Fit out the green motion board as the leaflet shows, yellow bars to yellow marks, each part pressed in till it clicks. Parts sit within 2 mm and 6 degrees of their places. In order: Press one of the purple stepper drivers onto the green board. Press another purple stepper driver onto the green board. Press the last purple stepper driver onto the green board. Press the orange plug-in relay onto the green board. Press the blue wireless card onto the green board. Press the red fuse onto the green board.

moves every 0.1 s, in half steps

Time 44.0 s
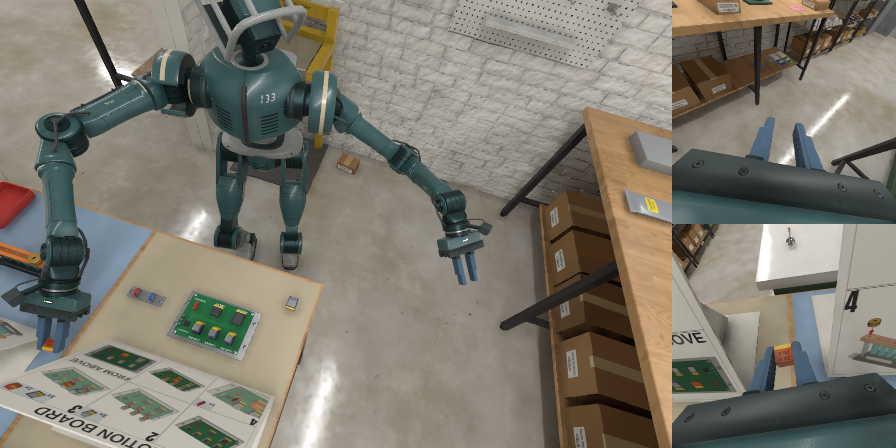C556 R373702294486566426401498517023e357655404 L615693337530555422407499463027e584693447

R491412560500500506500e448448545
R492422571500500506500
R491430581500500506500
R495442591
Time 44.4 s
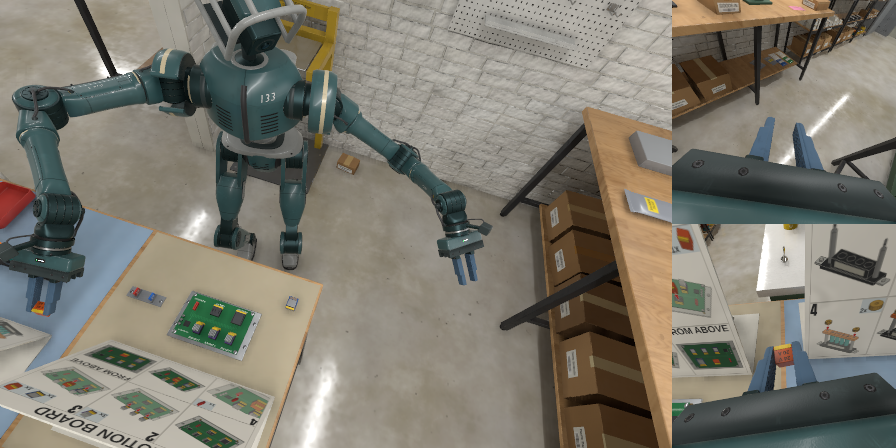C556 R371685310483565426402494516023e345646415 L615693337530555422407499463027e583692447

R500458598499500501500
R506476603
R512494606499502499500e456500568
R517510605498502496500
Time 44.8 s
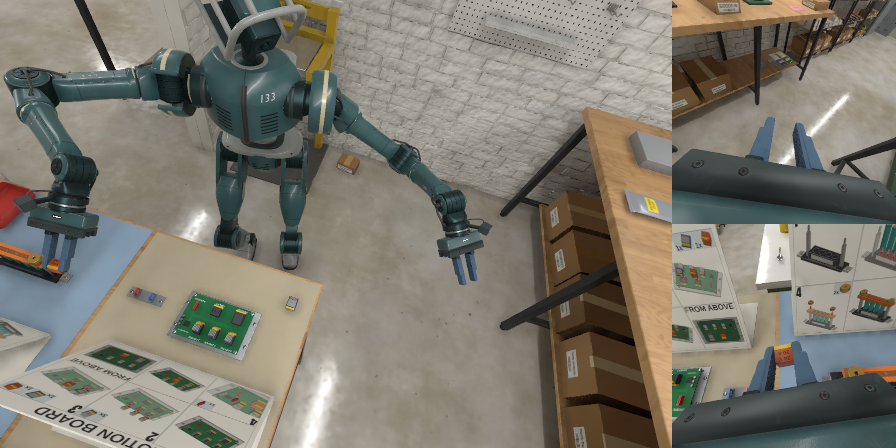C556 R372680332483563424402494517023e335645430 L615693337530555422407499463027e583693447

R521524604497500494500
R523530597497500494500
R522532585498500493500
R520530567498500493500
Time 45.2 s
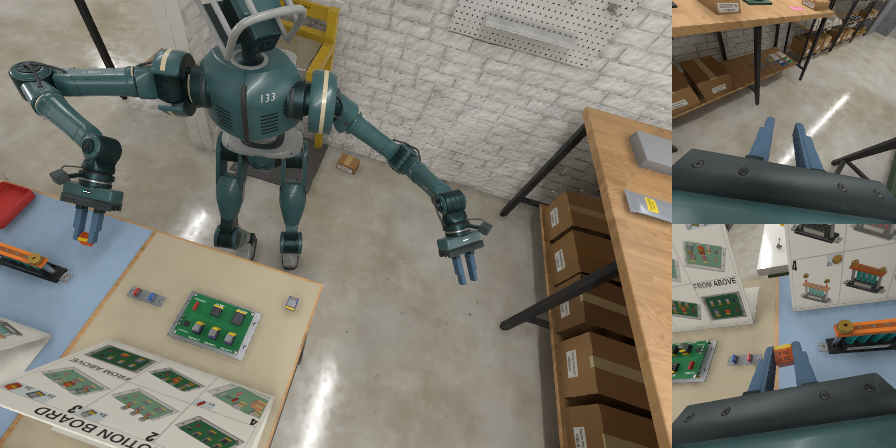C556 R377686352485562423402498517023e329649442 L615693337530555422407499463027e583693447

R515524549498500496500
R510516531
hold
R500502503
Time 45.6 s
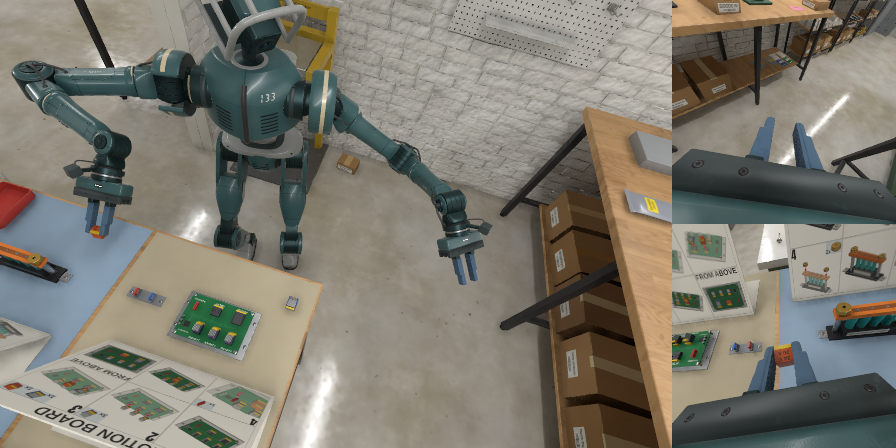C556 R379689357486561422402499517023e327652446 L615693337530555422407499463027e583692447

hold
R500500500499498499500
hold
R500500500500500500500
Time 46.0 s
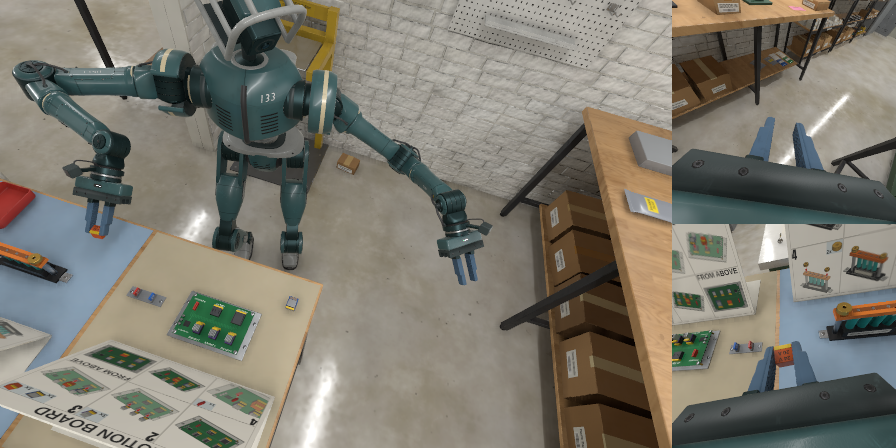C556 R378689357487561422401500517023e327652447 L615693337530555422407499463027e583692447

B500499502
B502496510
B504492522
B506488534
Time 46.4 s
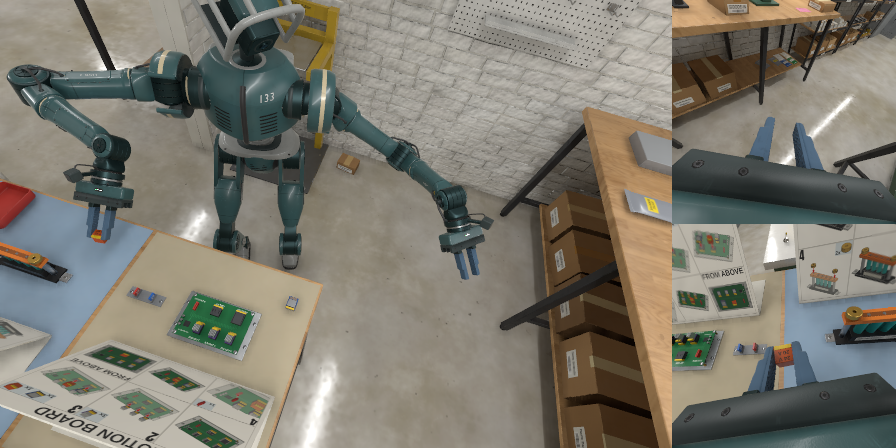C556 R382688353490561422401500513023e326652442 L619693343534555424409499459027e583692450

B508484544
B511481553
B513478561
B514476568
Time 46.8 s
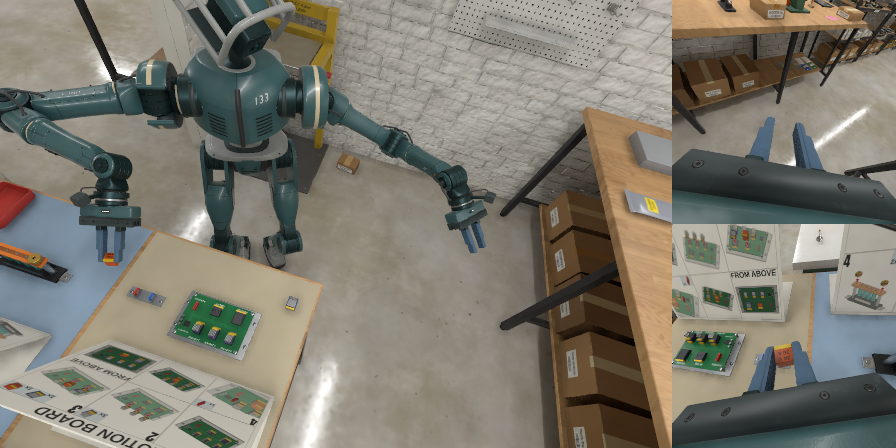C556 R395689337503561421400500496023e326652418 L630693367546555430417499445027e578693465

B515474574
B515473577
B516472579
B516473579
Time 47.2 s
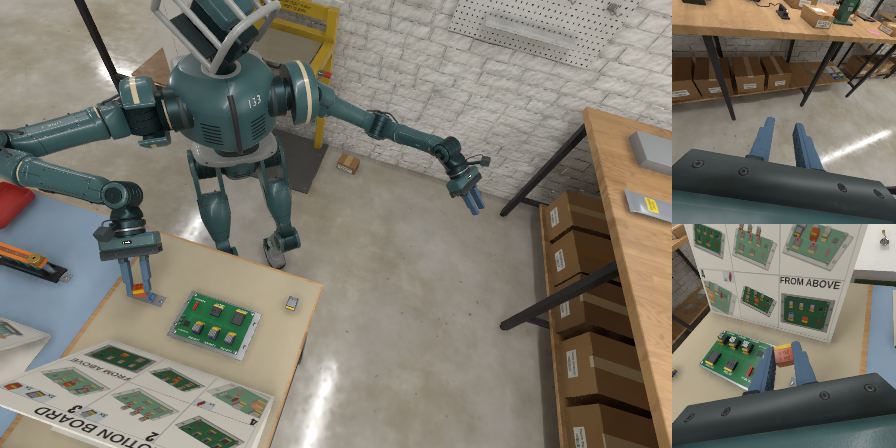C556 R417688319521561424404500473023e331652382 L640693403561555443432499427027e566693486

B516473578
B515475574
B514476569
B512478562
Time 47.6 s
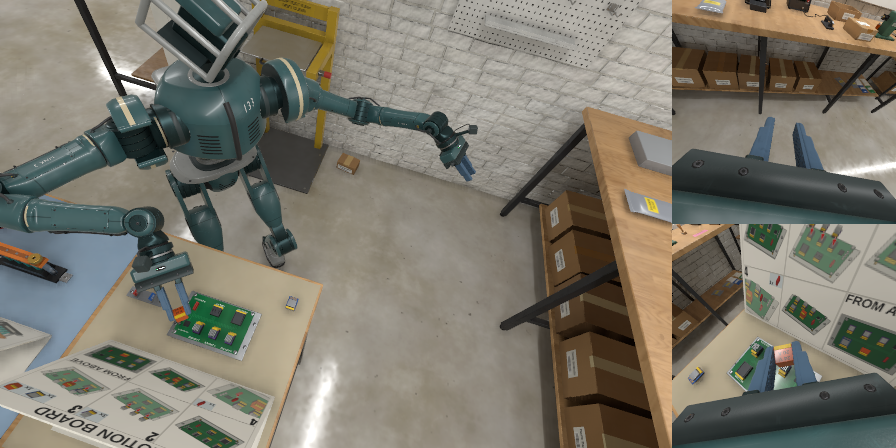C556 R441689307537561430412500453023e344652350 L641693437571555457449499414027e550693503

B510481553
B508485544
B506488533
B504492523
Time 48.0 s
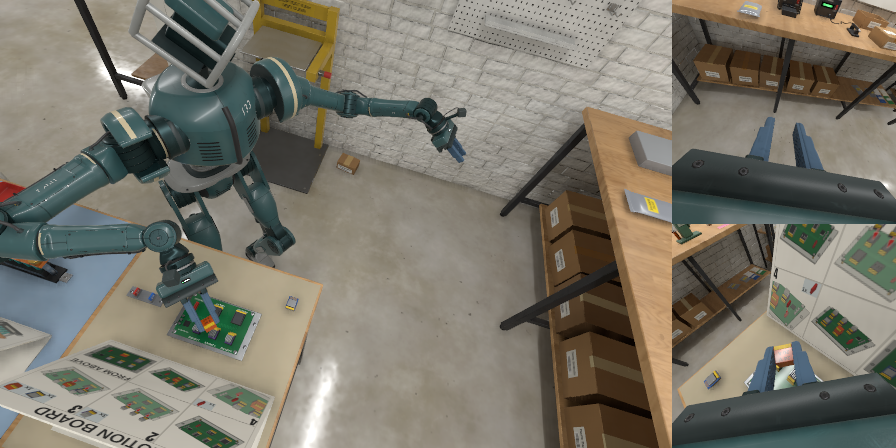C556 R456689303545561435418500443023e356652332 L638693456576555466460499408027e539693511

B502496511
hold
hold
hold
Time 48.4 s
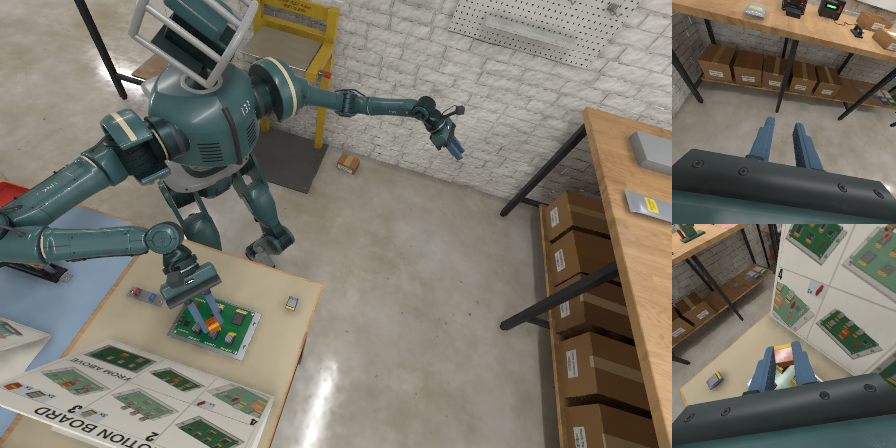C556 R457688303546561436419500442023e358652329 L638693458577555467461499408027e537693512

hold
R500502503500490500500
R503504506500480500500
R503506508501470501500
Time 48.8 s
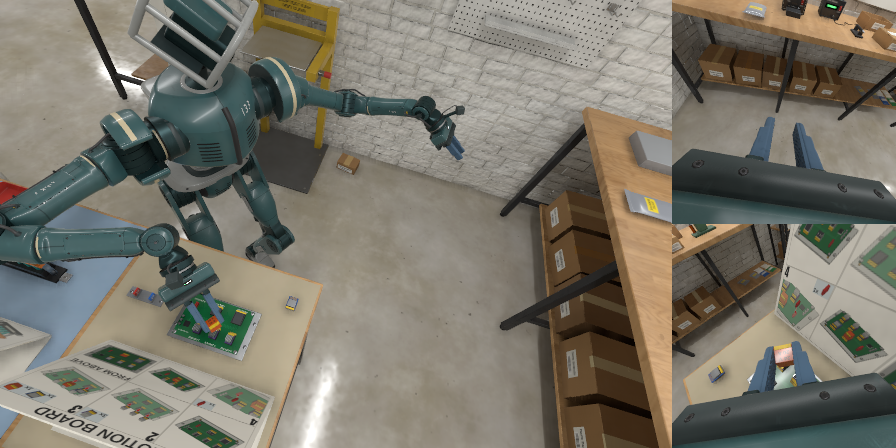C556 R458689304552561440425500434023e355653331 L638693458577555467461499408027e537693512

R502508510501466501500
R502508510500462500500
R502508510500462500500
R500508511500462503500
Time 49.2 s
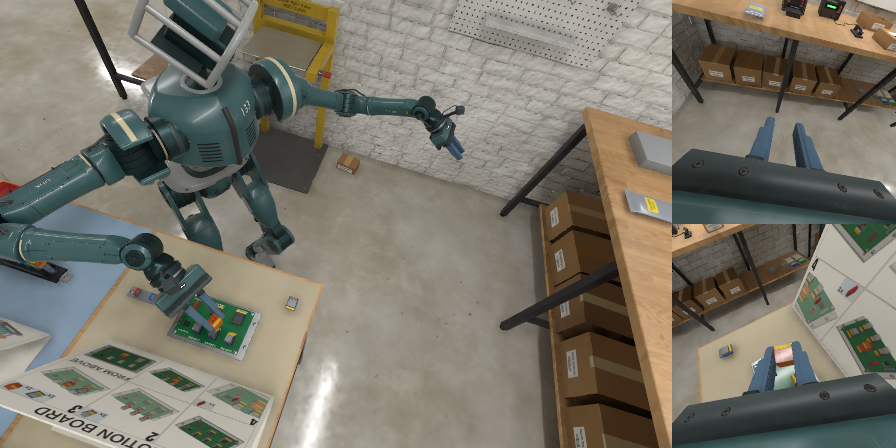C556 R458691306566562457446500416023e348655335 L638693458577555467461499408027e537692512

R502508513500462503500
R502508513500462503500
R500510511500462503500
R499508513501460501500
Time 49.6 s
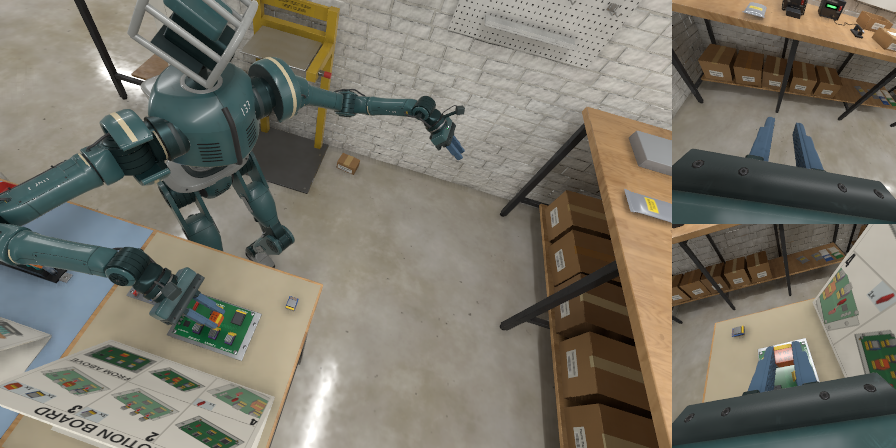C556 R458693309574563477471499404023e345656338 L638693458577555467461499408027e537692512

R499508513500460500500
R499508513499462501500
R499510513500462503500
R498510514500460503500
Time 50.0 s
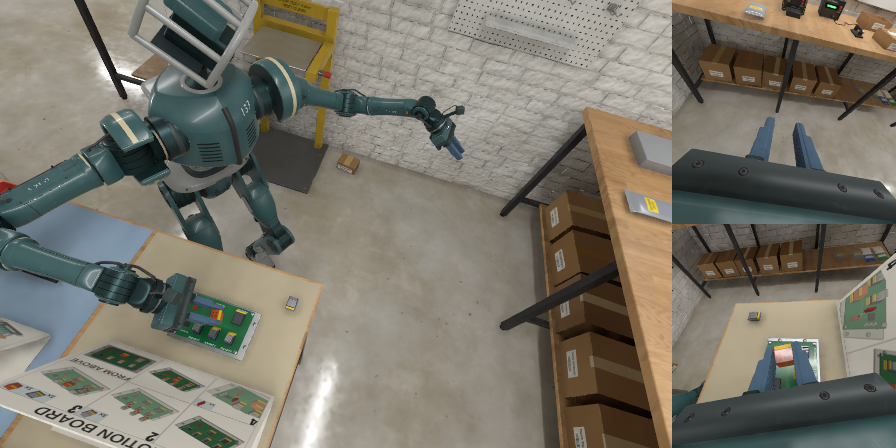C556 R458694312577564500500500400023e345657338 L638693458577555467461499408027e537692512

R498508514499460501500
R498508514499462501500
R496508513500462503500
R496508513500460503500
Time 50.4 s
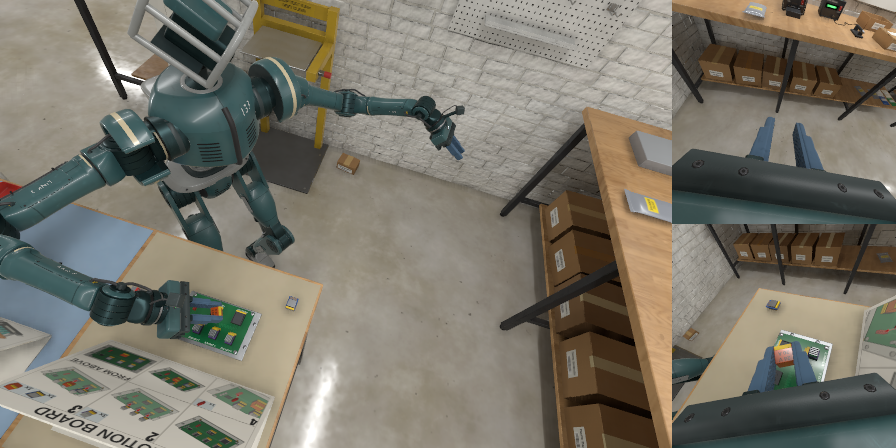C556 R457696315573564521528500404023e348656335 L638693458577555467461499408027e537693512

R496508513499460501500
R495510512499462501500e530490482
R495508512500462503500
R495508512500462503500
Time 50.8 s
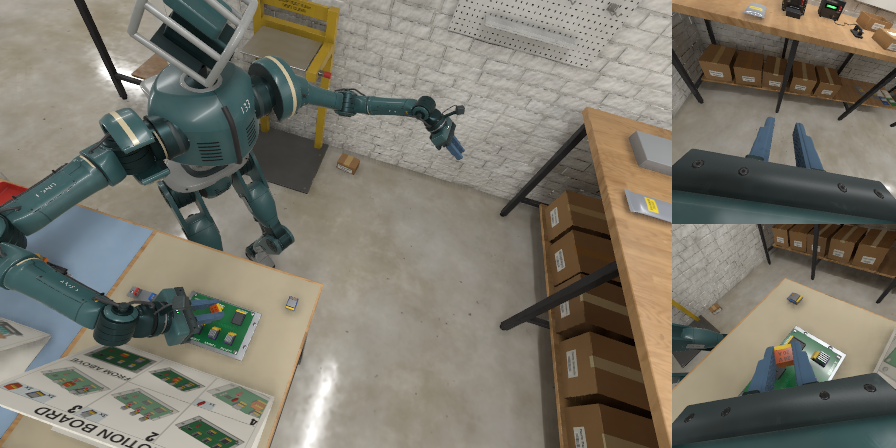C556 R456697317564565541555500416023e355655331 L638693458577555467461499408027e537692512

R493510513497462503500
R493508510499462501500
R493508510499462501500
R493508510500462503500
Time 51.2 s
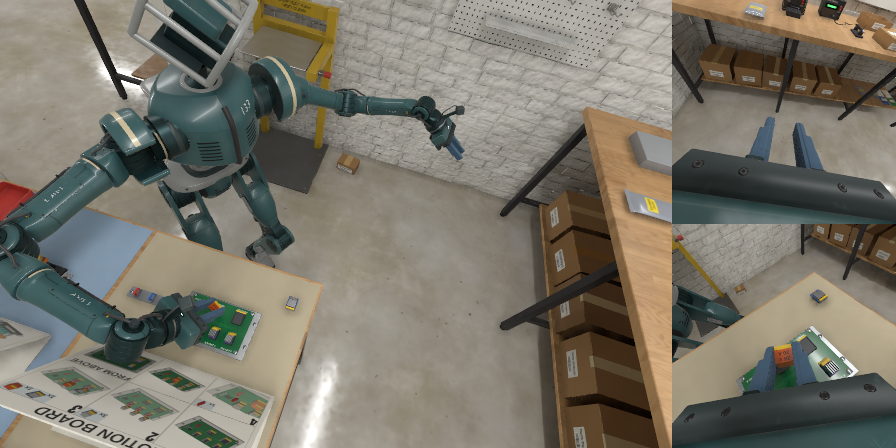C556 R455699320549566557576499435023e362655327 L638693458577555467461499408027e537692512

R491508510497460503500e542492484
R491508510499460501500
R492508509500462503500
R493514507500466503500
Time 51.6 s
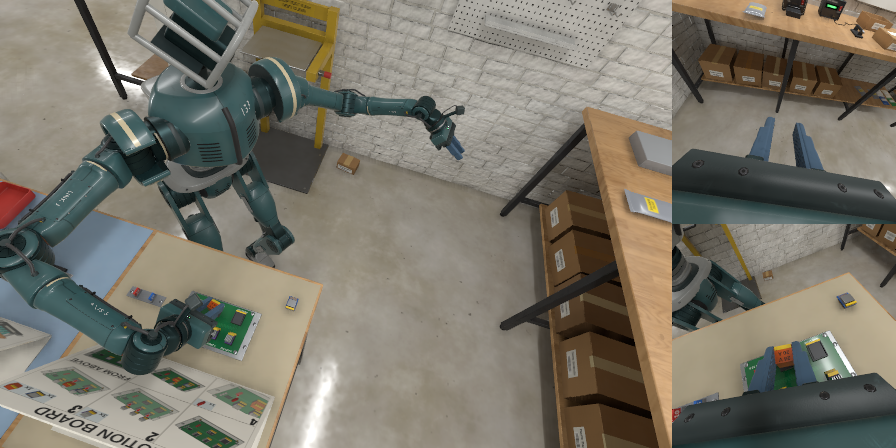C556 R453701321531567568591500459023e372654323 L638693458577555467461499408027e537693512

R495520506499470501500
R496526504499480501500
R497528503499490501500
R497522500
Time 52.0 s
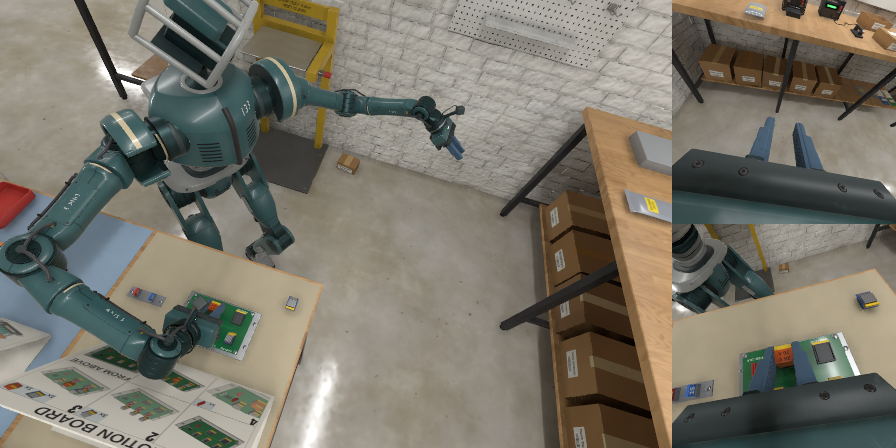C556 R452706322521567571596500471023e377655321 L638693458577555467461499408027e537692512

R499510499
R500504500500500500500
hold
hold
hold
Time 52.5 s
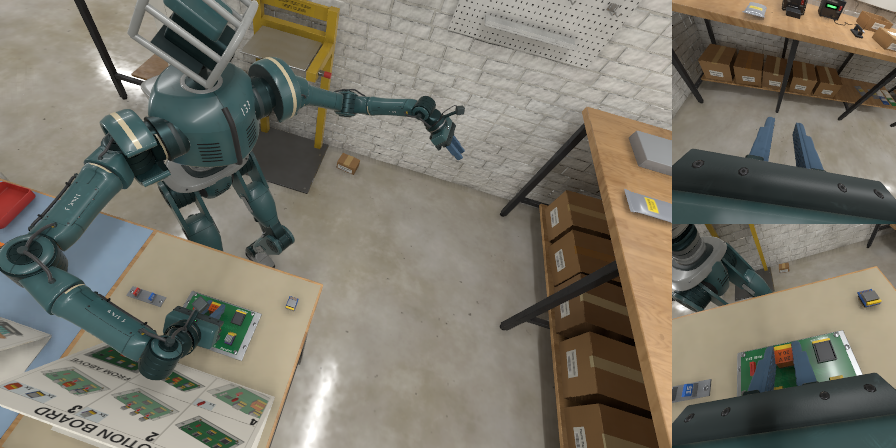C556 R452707322521567571596500471023e377656321 L638693458577555467461499408027e537692512

R497500503503498500500
R496502504506498497500
R497506503
R497508500
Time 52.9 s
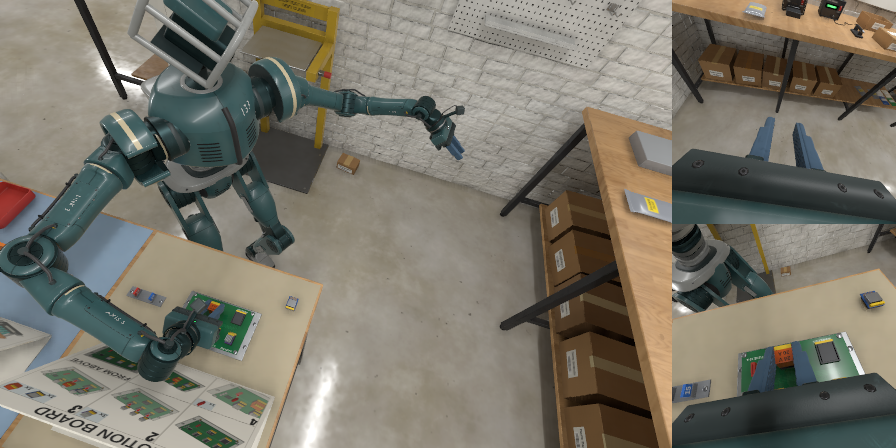C556 R452708323522565573596499472023e377657321 L638693458577555467461499408027e537693512

R497506500
hold
R496504499
R497504497
R500504497
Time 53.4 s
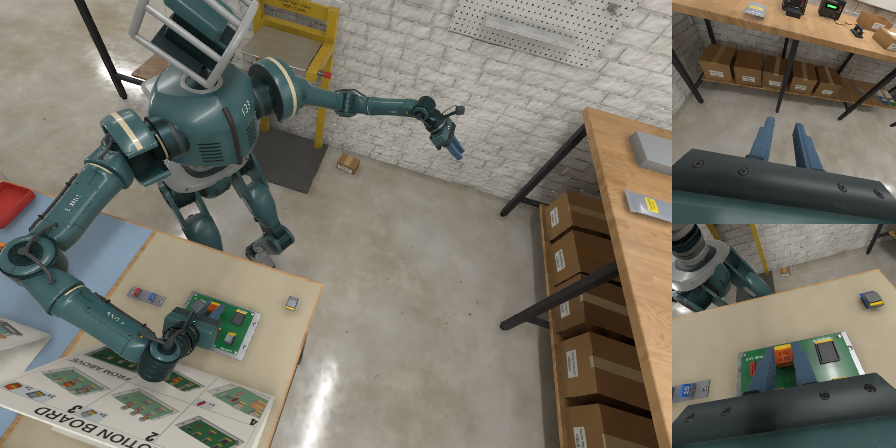C556 R452708323522565573596499472023e377657321 L638693458577555467461499408027e537693512

R501504499
R503504500
R503506503
R500506503
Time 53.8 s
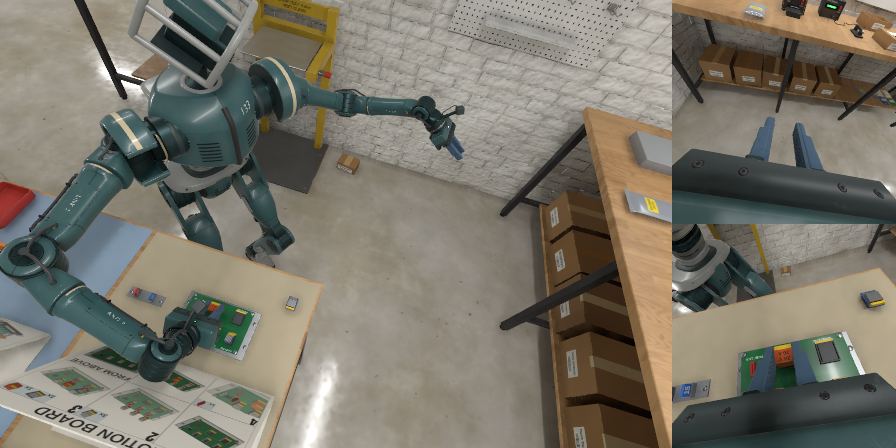C556 R452708323522565573596500472023e377657321 L638693458577555467461499408027e537693512

R499504504
R497504503
R496506502
R497512500
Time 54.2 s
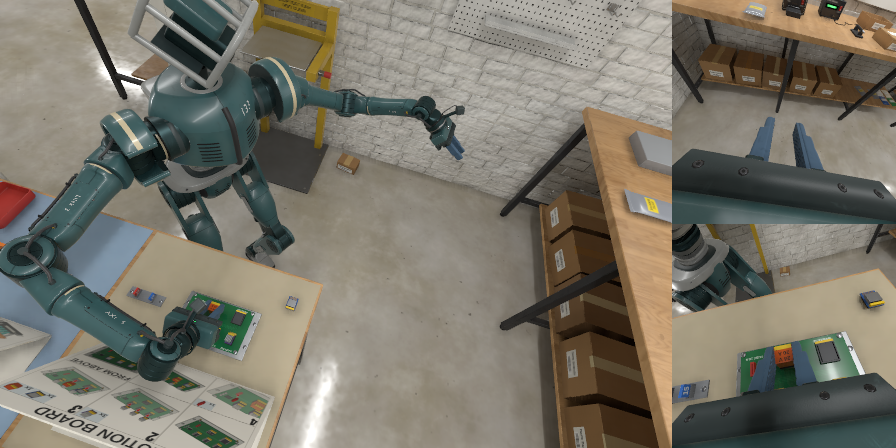C556 R452708323522565573596499472023e377657321 L638693458577555467461499408027e537693512

R497522500
R497534500
R496544502
R496542502
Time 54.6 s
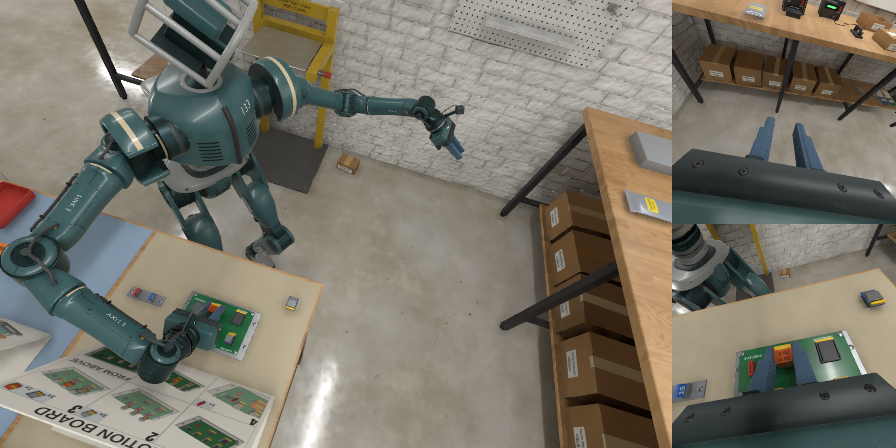C556 R452709323523564574596498472023e377658321 L638693458577555467461499408027e537692512

R496534502
R497520500e501496499
R499506501
R500498500
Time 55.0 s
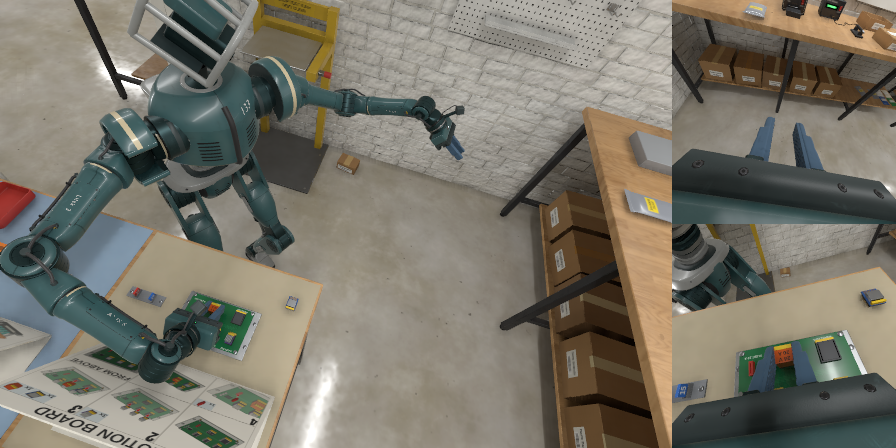C556 R452709323522565573596499472023e378657321 L638693458577555467461499408027e537692512

R500494500
hold
hold
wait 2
R500496500500500500514
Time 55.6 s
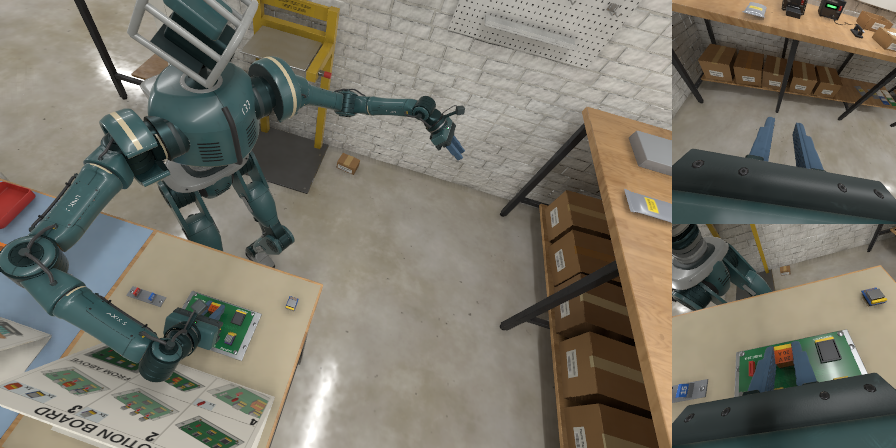C556 R452709323522565572596499472023e377657321 L638693458577555467461499408027e537692512

hold
hold
hold
hold
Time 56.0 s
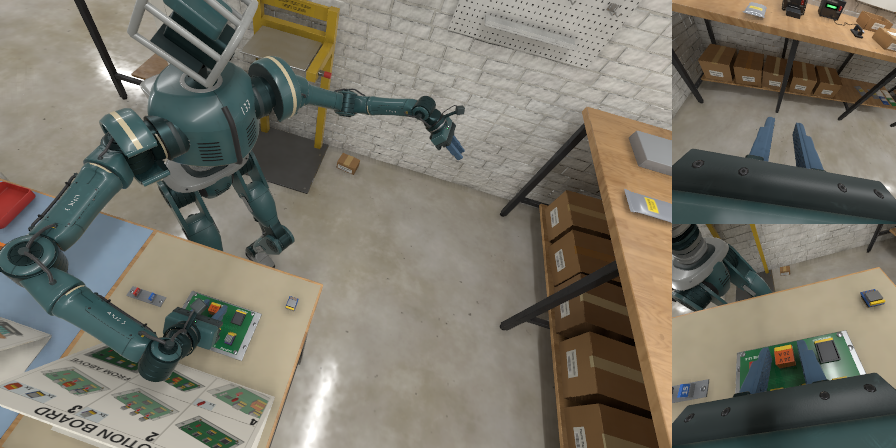C556 R452709323522565572596499472037e377656321 L638693458577555467461499408027e537692512

hold
hold
hold
R506474500500500500519
R518450501
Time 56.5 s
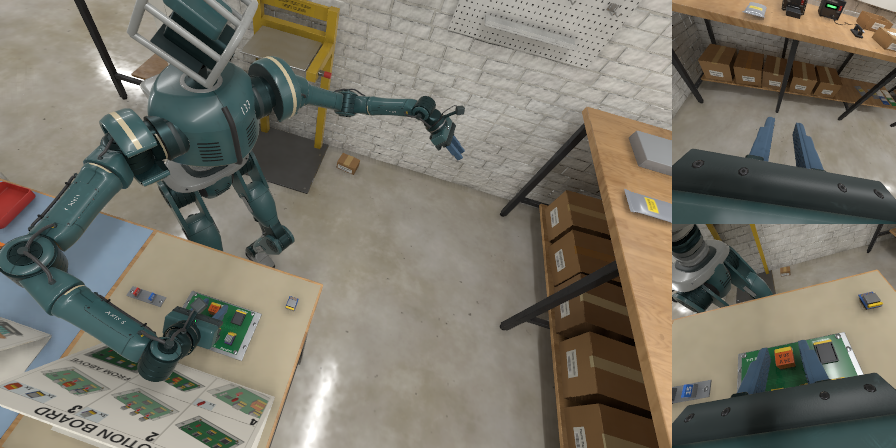C556 R452705323522565573596499472045e377656321 L638693458577555467461499408027e537692512

R551452503
R582470508
R604488508499502501500e590490491
R608500510e596496496
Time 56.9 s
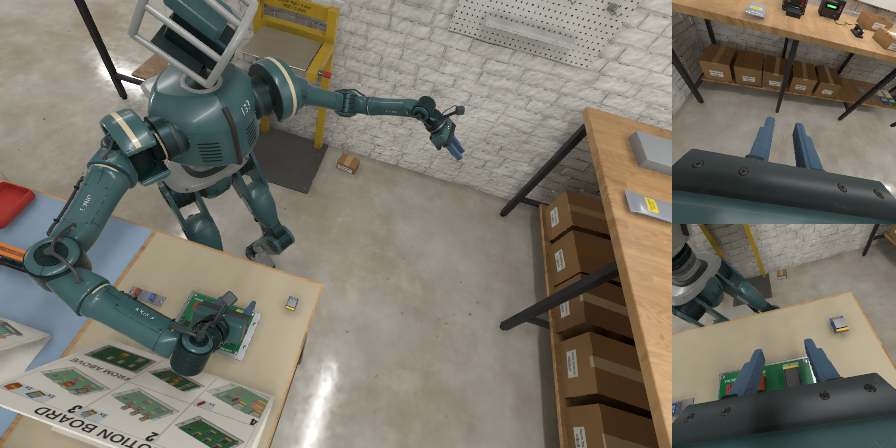C556 R470700324521566572596500471056e390653320 L638693458577555467461499408027e537692512

R609504508497502500500e601502503
R607506508e605502510
R599506507497502500500e600506516
R584508506
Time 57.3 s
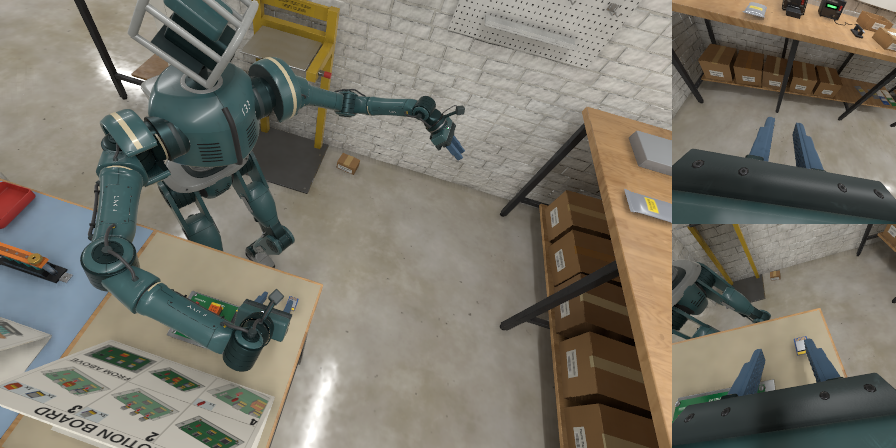C556 R492701326522566572596500471056e412654321 L638693458577555467461499408027e537692512

R558514505
R533520500
R514516499
hold
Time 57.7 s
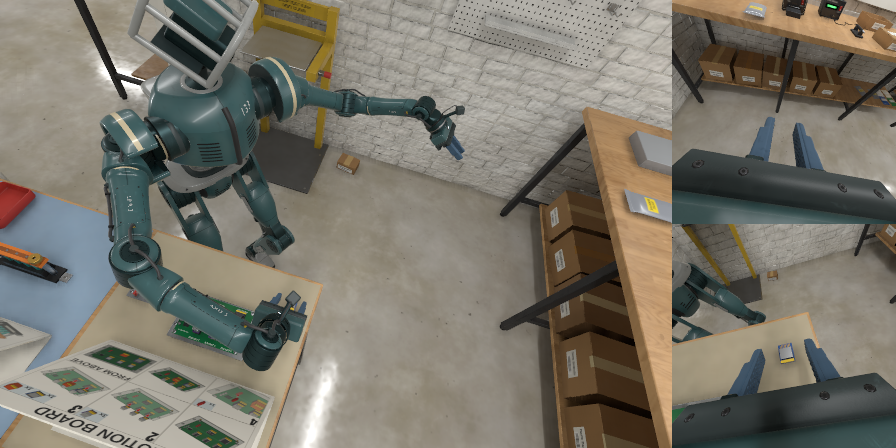C556 R499704326522566571596500470056e422657324 L638693458577555467461499408027e537692512

hold
hold
hold
R500518508500500500484
R502536518500498500500
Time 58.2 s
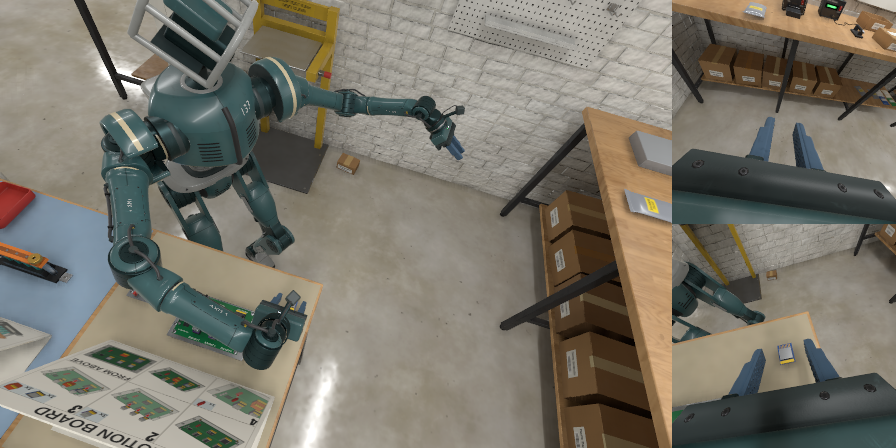C556 R499707328522567571596500470050e421657324 L638693458577555467461499408027e537692512

R501544523
R501542520499498501500
R500532511
R502522507
